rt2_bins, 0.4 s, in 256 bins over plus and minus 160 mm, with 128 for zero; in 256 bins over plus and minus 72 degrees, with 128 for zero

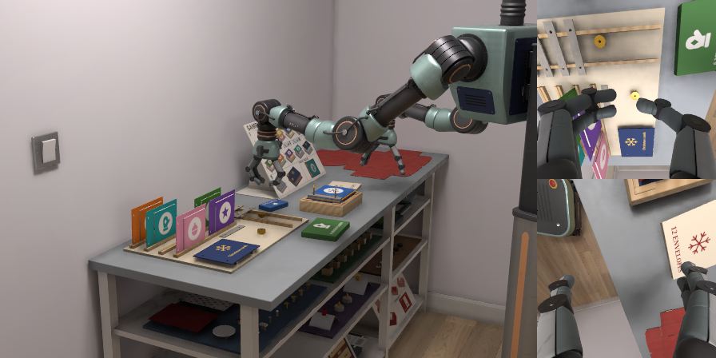R 616 -117 117, 7 0 -100, 97 22 6, 126, tips 0 -81 142, 12 80 143, -12 79 144. L 594 434 149, 3 1 -100, -95 -31 -3, 24, tips 0 21 130, 12 -20 131, -12 -20 131. Base. Camera -1075 1701 741, 77 -59 -26, -61 -79 0

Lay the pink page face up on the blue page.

0 128 126 128 128 128 128 0 128 128 128 128 128 128 128 128 128 128 126 129 128 128 128 206 128 128 128 128 128 128 128 128 128 132 160 131
